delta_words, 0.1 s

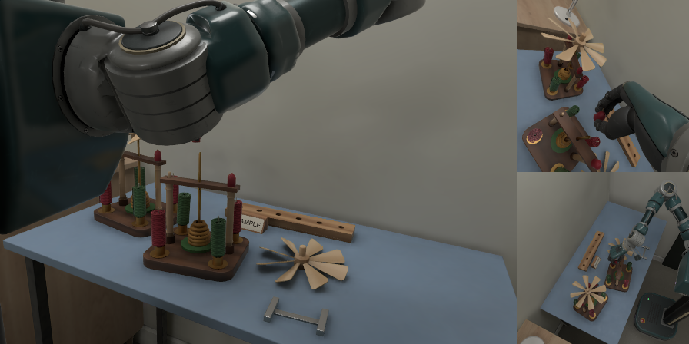R -131 160 835, 0 100 0, -21 0 98, 10, tips 14 34 124, 24 59 126, 6 59 125, -10 43 56, -22 42 50. Base. Camera 1248, 2 28 96, 100 -6 0

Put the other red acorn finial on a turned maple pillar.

R left 39 down 30 near 12 cw 1 tipleft 1 close 10t501510497i499494498m500495498r500500500l501499500 B500500500
